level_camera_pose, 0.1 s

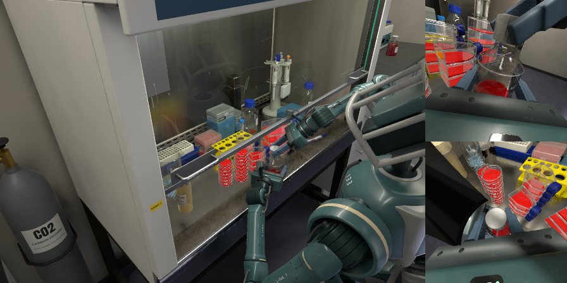R 200 598 910, -76 65 4, 5 0 100, 40. L 209 682 921, 46 6 89, 89 1 -46, 71. Camera 1535, -3 51 86, 100 5 0
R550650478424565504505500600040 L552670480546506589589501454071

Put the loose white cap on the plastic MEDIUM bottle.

R550650478425565509512500599001 L552670480546506589589501454062
